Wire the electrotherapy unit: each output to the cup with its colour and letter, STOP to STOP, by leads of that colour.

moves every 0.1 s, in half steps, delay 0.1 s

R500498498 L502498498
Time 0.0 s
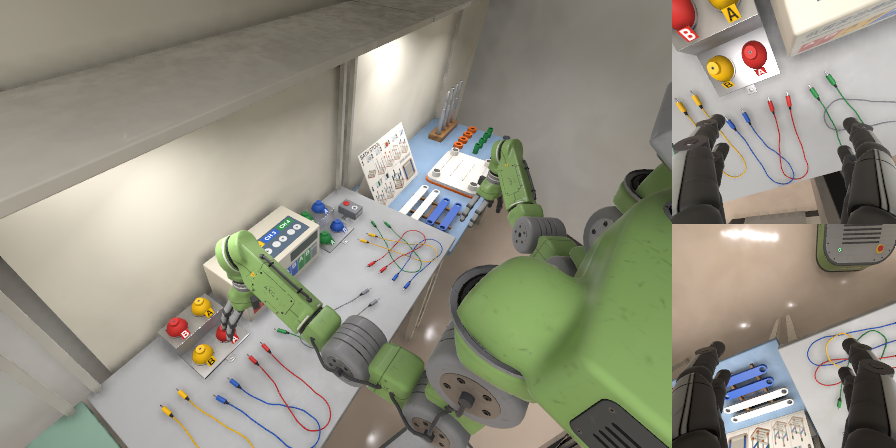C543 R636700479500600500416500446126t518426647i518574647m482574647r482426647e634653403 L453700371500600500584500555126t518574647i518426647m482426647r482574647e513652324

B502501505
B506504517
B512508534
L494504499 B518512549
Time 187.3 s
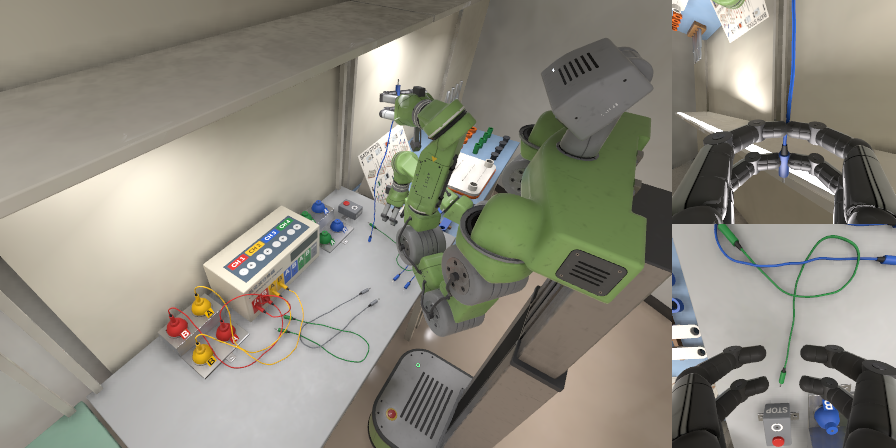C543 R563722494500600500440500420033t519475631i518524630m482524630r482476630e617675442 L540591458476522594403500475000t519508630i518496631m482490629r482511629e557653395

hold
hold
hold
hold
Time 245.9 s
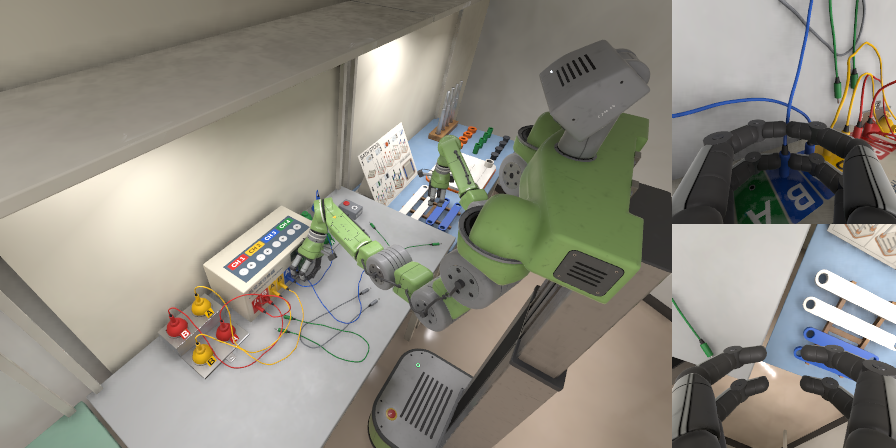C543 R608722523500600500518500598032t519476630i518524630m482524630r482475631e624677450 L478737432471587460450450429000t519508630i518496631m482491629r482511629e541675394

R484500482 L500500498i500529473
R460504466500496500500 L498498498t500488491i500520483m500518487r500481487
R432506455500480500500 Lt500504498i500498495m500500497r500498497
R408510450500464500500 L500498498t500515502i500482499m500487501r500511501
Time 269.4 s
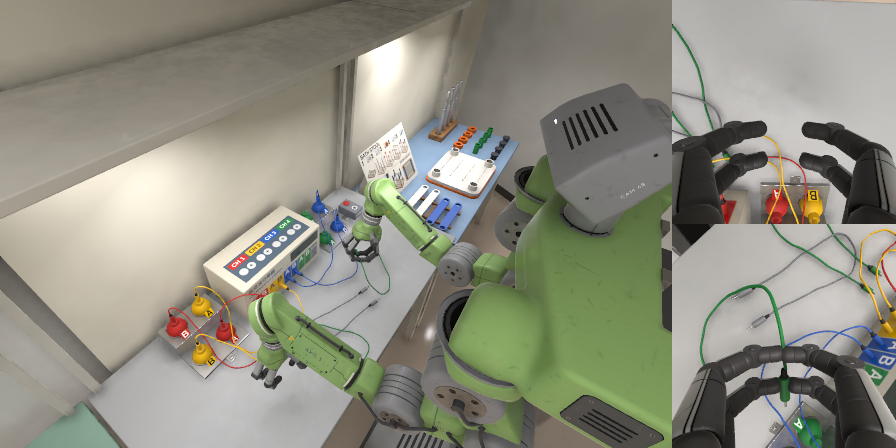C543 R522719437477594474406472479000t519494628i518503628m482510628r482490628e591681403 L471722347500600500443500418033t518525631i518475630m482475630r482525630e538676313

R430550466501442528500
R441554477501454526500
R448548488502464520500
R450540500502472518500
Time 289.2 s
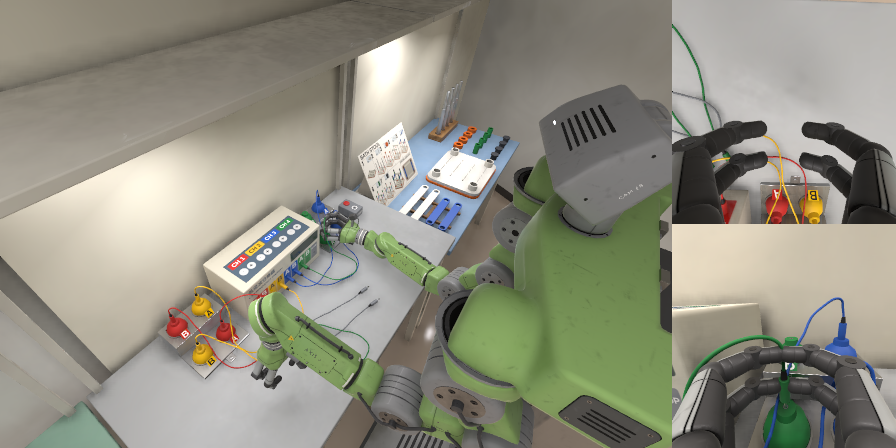C543 R494723488411500546546502589000t518494628i518504628m482510628r482490628e597705401 L471722347500600500443500418033t518525631i518475630m482475630r482525630e537677313

hold
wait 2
R502500498
hold
hold
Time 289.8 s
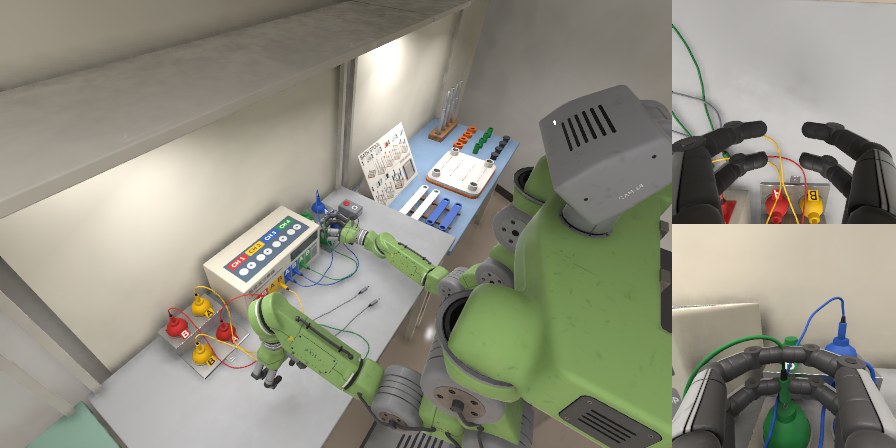C543 R494723488411500546546502589000t518494628i518504628m482510628r482490628e597705401 L471722347500600500443500418033t518525631i518475630m482475630r482525630e537677313

R502506498
R502512498
R502524500
R502536500
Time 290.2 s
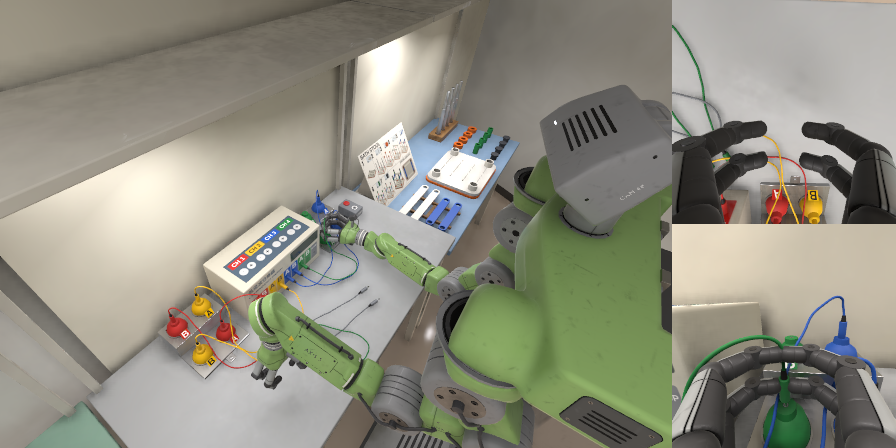C543 R494724488411499546546501589000t518494628i518504628m482510628r482490628e597705401 L471722347500600500443500418033t518525631i518475630m482475630r482525630e537677313

R502536500
R504542498
hold
R502534498
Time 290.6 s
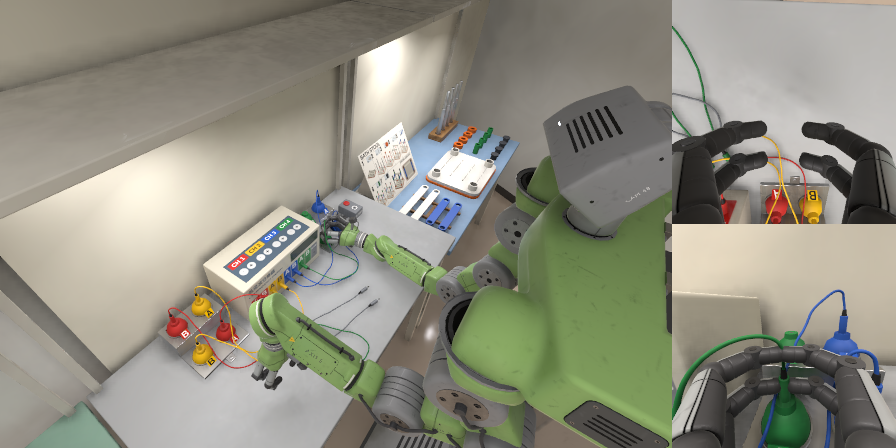C543 R494726488411498546546501589000t518494628i518504628m482510628r482490628e595705403 L471722347499600500442500418033t518525631i518475630m482475630r482525630e537677313

hold
R502534498496500498500
R502530498
R502514498
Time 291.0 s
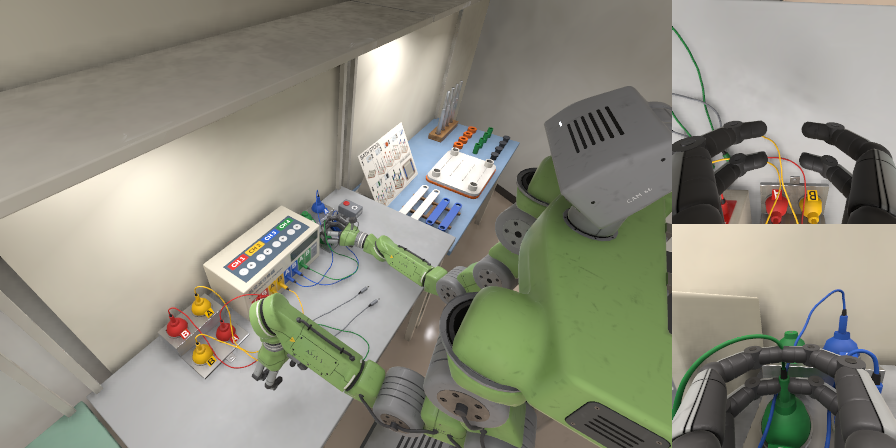C543 R494726488411499546546501589000t518494628i518504628m482510628r482490628e595705403 L471722347499600500442500418033t518525631i518475630m482475630r482525630e537677313

R502498498
R502496500
hold
hold
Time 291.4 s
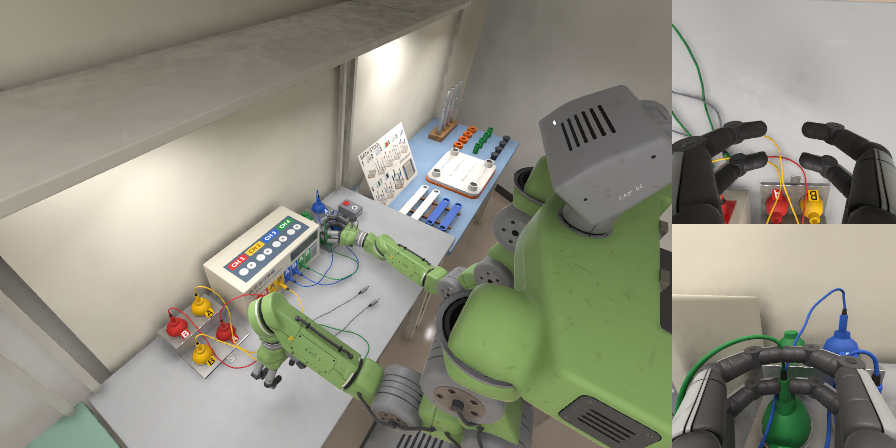C543 R494726488411501546546502589000t518494628i518504628m482510628r482490628e596705402 L470722348500600500443500418033t518525631i518475630m482475630r482525630e537677313

hold
hold
R502500498t500516488i500474479m500473481r500526481
R502502498t500508499i500485494m500483495r500517495
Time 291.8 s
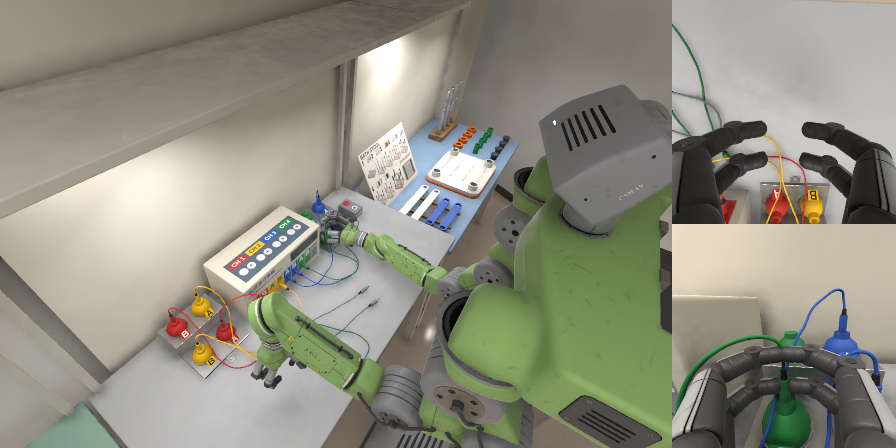C543 R494726488411500546546502589000t518494628i518504628m482510628r482490628e596705402 L471722347500600500443500418033t518525631i518475630m482475630r482525630e537677313

Rt500483514i500511511m500510513r500490513
Rt500465517i500538517m500533517r500467517
R498500500t500458514i500542513m500537514r500463514
Rt500467506i500537508m500532507r500469507
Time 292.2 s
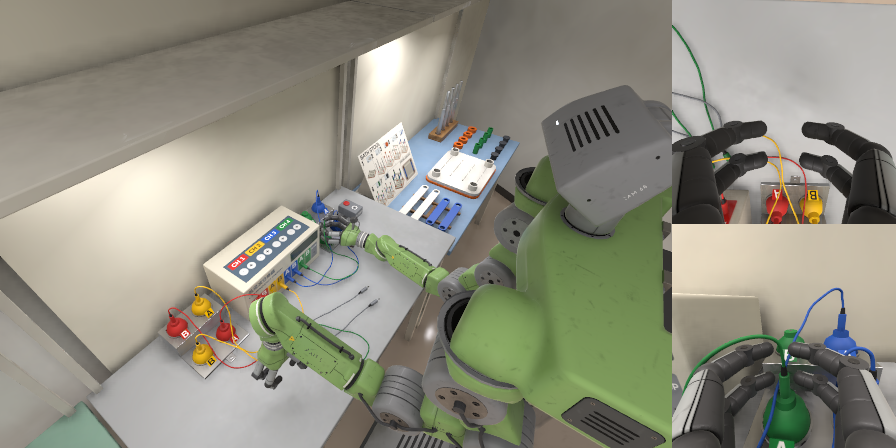C543 R494726488411500546546502589049t518465646i518530645m482534645r482466645e596706402 L471722347500600500443500418033t518525631i518475630m482475630r482525630e537677313

R506500497t500488501i500517502m500513502r500487502
R515500492t500499500i500506501m500503500
R523502487500500500500r500501500
R526500485
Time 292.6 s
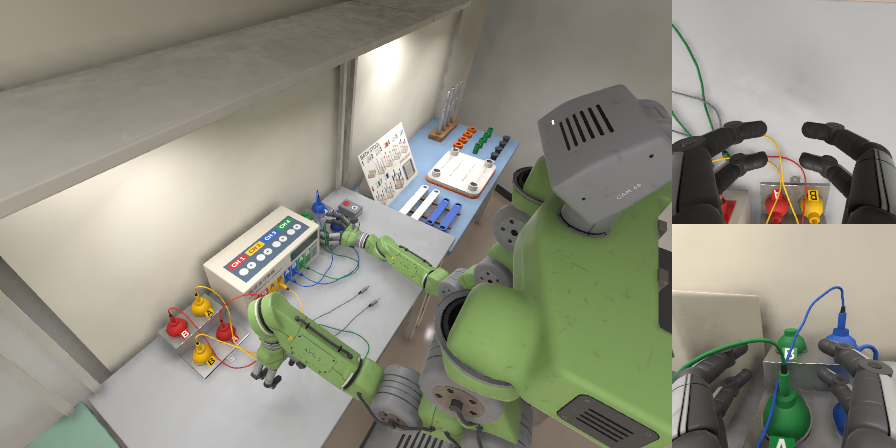C543 R496727487411500546546502589077t519453647i518546647m482547647r482453647e597706401 L470722347500600500443500418033t518525631i518475630m482475630r482525630e537677313

R530500484
R532496484
R536492482500500498500
R540488479497500494500
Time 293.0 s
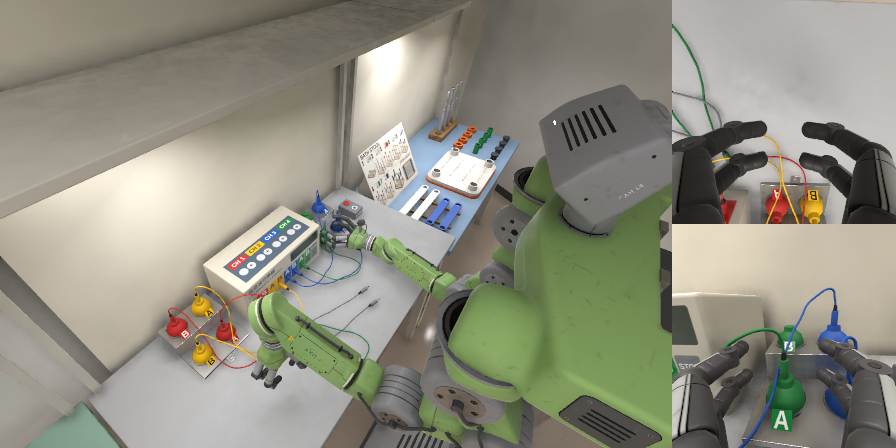C543 R503726483411501546546502589077t519453647i518547647m482546647r482454647e603707394 L471722347500600500443500418033t518525631i518475630m482475630r482525630e537677313

R542482483495500493500
R545478489495500489500
R548474494492500485500
R550472500490500481500
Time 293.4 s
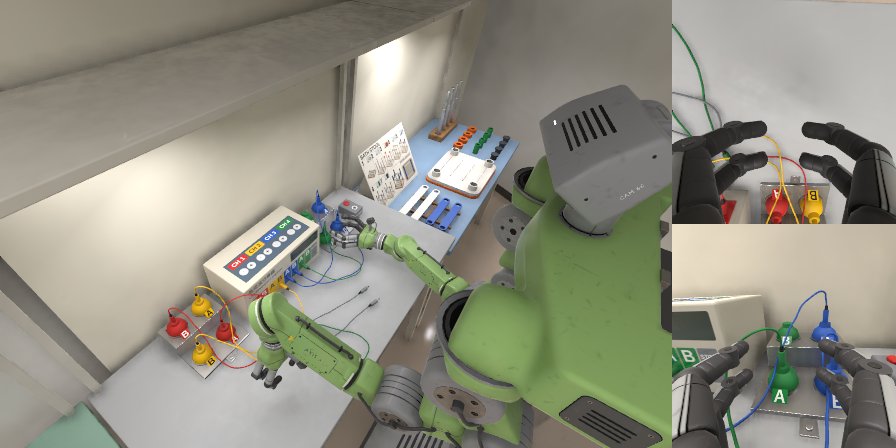C543 R513722481412511546546502589077t519453647i518547647m482546647r482454647e608704387 L471722347500600500443500418033t518525631i518475630m482475630r482525630e537677313

R553472506488500479500
R553472508487500477500
R551474506487500477500
R549476504487500477500
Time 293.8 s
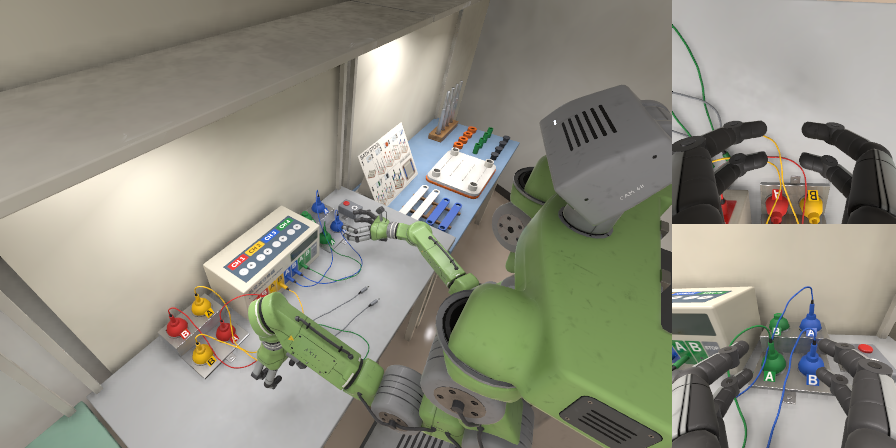C543 R524717482415529544546502589077t519453647i518547647m482546647r482454647e610699385 L471722347500600500443500418033t518525631i518475630m482475630r482525630e537677313

R542480501490500479500
R536482498492500481500
R526486497492500487500
R518490496495500491500
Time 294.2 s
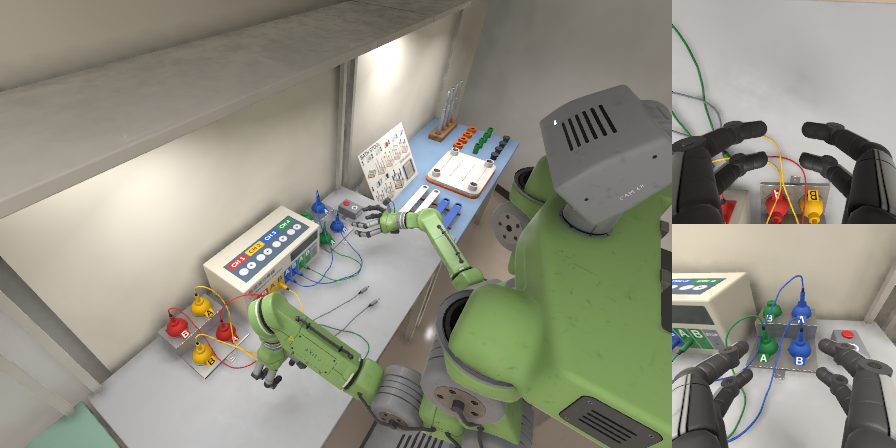C543 R531714482420543541547502588077t519453647i518547647m482546647r482454647e610696385 L471722347500600500443500418033t518525631i518475630m482475630r482525630e537677313

R510496497497500494500
hold
hold
hold
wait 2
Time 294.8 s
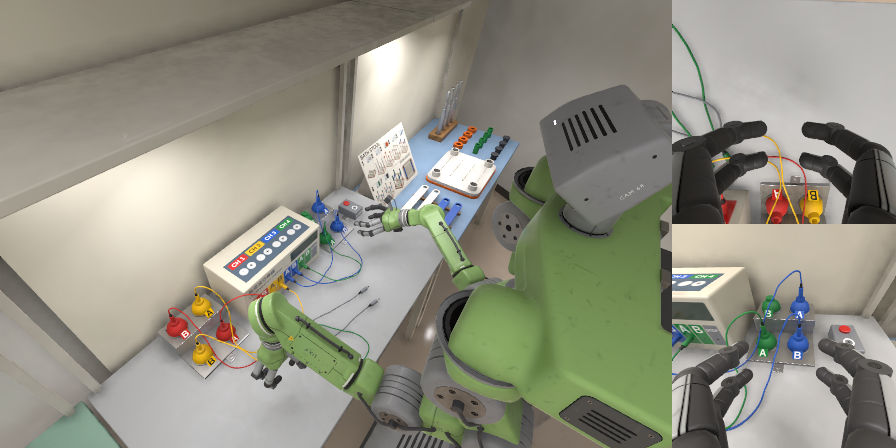C543 R533714482421546541547502588077t519453647i518547647m482546647r482454647e609695385 L471722347500600500443500418033t518525631i518475630m482475630r482525630e537677313

hold
R500498498
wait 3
R497514512t500505497i500495496m500494495r500506495
R493532525500500498500t500509491i500489489m500489488r500511488
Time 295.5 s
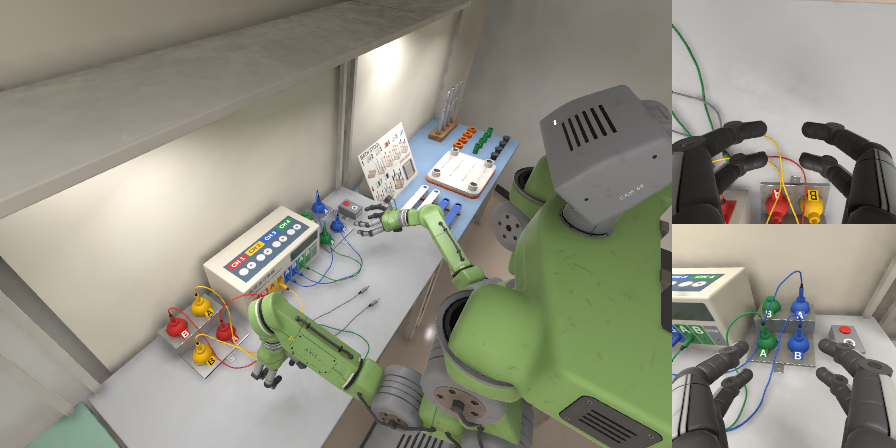C543 R533714482421546541547502588077t519453647i518546647m482546646r482454647e609695386 L471722347500600500443500418033t518525631i518475630m482475630r482525630e537677313

R486550540497496494500t500511488i500488486m500487485r500513485
R481558544493494491500t500512487i500488487m500489488r500511488
R481546526495492489500t500510492i500490493m500489494r500511494
R485528494497488488500i500495497m500496498r500503498
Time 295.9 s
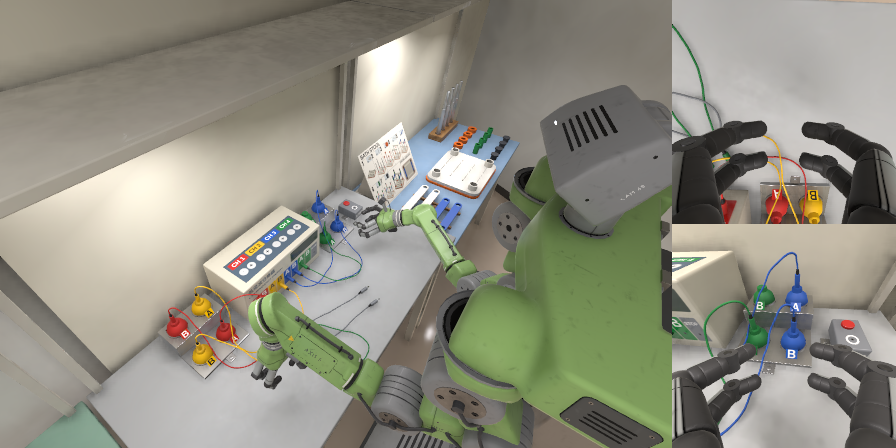C543 R529724490422550537544503590051t518466635i518533634m482532633r482468633e606696394 L471722347500600500443500418033t518525631i518475630m482475630r482525630e537677313

R491510441498482486500i500497499m500495500r500504500
R492496394498476482500t500503499i500496499r500503500
R482494375497468476500t500496504i500495498m500495498r500505498
R465498375495458470500t500504500i500484493m500485493r500516493
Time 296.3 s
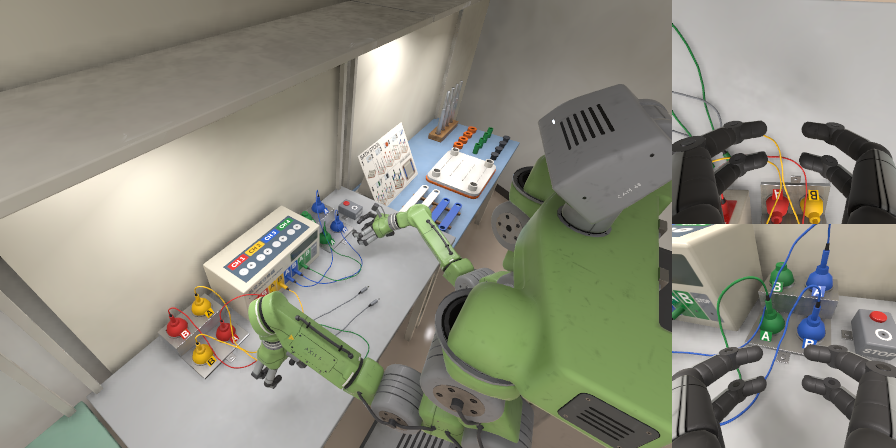C543 R526727476424561524530500595037t519473631i518526631m482525631r482474631e607695390 L471722347500600500443500418033t518525631i518475630m482475630r482525630e537677313

R448502383494452466500t500503499i500499500m500499500r500501500
R443502388496448464500m500503502r500497502
R456500382498450468500e477488513
R480500376501456474500
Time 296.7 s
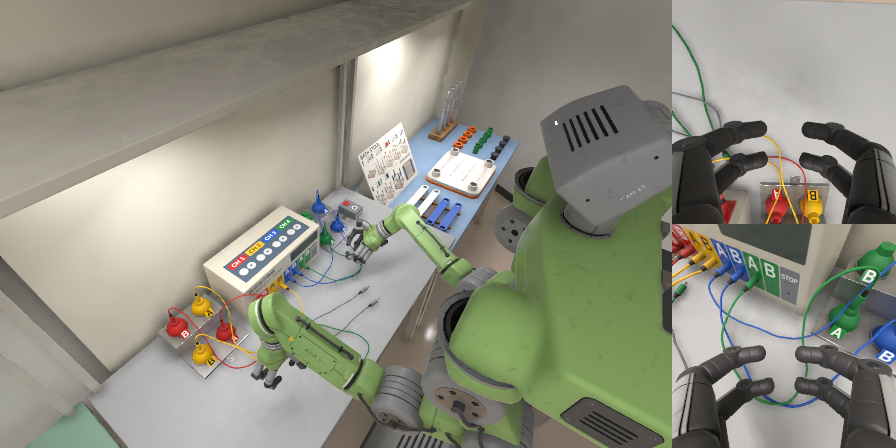C543 R516728450438578498496499600031t519476631i518522630m482522630r482478630e604691392 L470722347500600500443500418033t518525631i518475630m482475630r482525630e537677313

R509500372502462480500
R531498372502466484500
R546500374502466486500
R548500380504464485500
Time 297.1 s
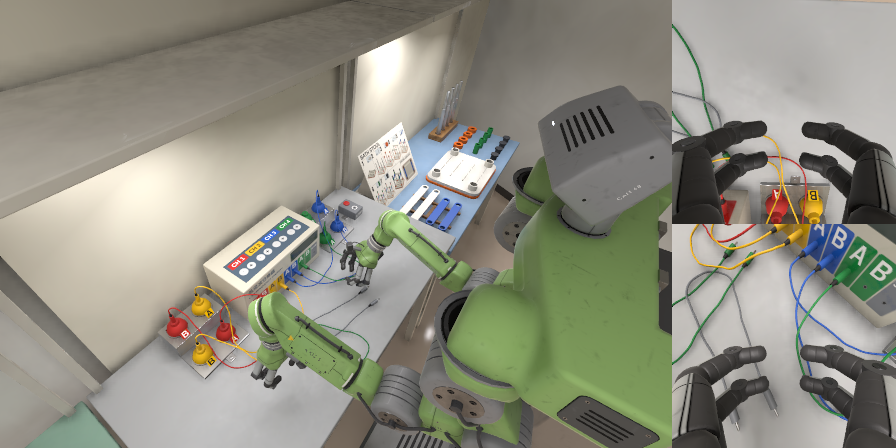C543 R519729422452587486469498595032t518476630i518524630m482524631r482476631e611689385 L471722347500600500443500418033t518525631i518475630m482475630r482525630e537677313

R539502383506458483500
R527502384506454483500
R515500389508452483500
R508502392508450485500
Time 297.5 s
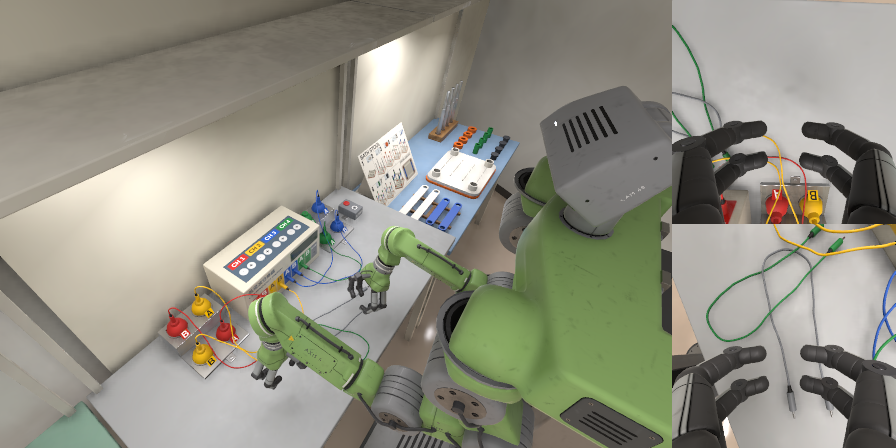C543 R527730400466592480445498584032t518476630i518524630m482524631r482476631e617687383 L471722347500600500443500418033t518525631i518475630m482475630r482525630e537677313

R506506395511450487500
R506510397511452489500
R503518407509456491500
R503526421507462493500
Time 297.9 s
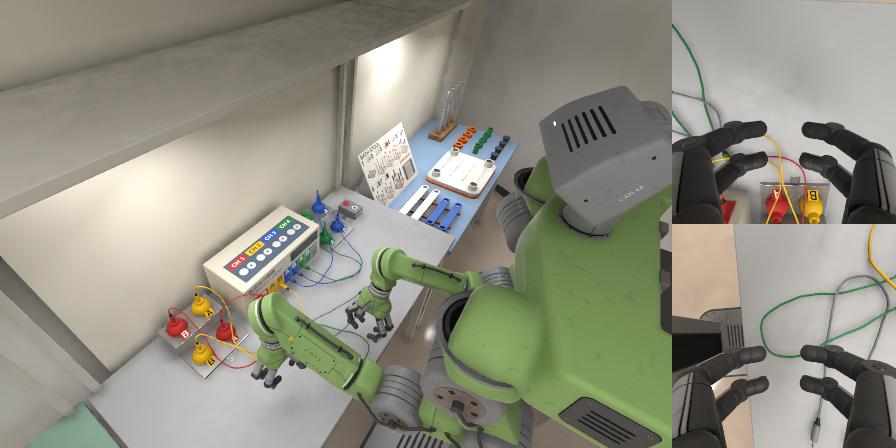C543 R528731378484596479419499559032t518476630i518524630m482524631r482476631e614686386 L470722347500600500443500418033t518525631i518475630m482475630r482525630e537677313

R502528447504476496500
R499526474
R499520490
R501512494
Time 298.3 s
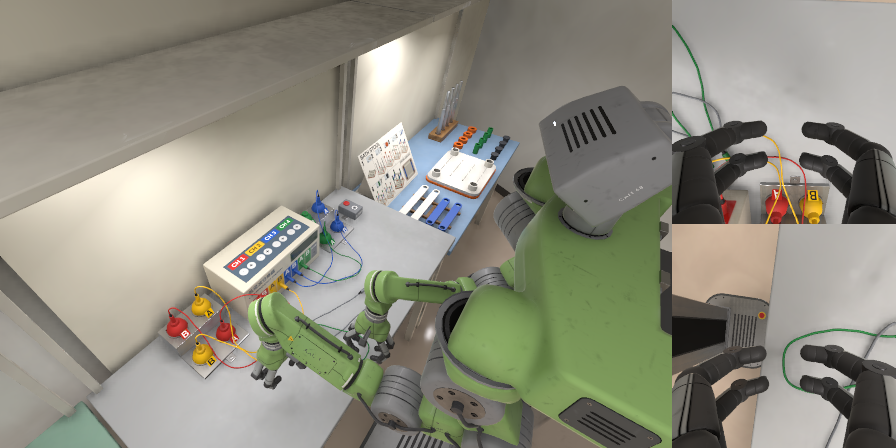C543 R528737366491598481410500543032t518476630i518524630m482524631r482476631e610687386 L470722347500600500443500418033t518525631i518475630m482475630r482525630e537677313

hold
hold
hold
R500510496500504502500t500503500i500498500m500497500r500503500
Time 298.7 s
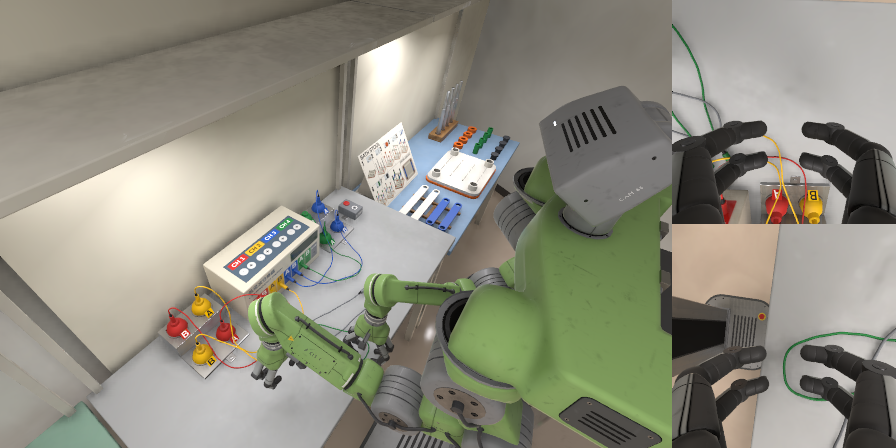C543 R528739366491598480410500543032t518476630i518524630m482524631r482476631e610688386 L471722347500600500443500418033t518525631i518475630m482475630r482525630e537677313

R497520490500506502500t500505500i500496500m500495500r500505500
R497524490500508500500t500505500m500495500r500505500
R497524490500508500500i500496500m500495500r500505500
R499522494t500502500i500496500
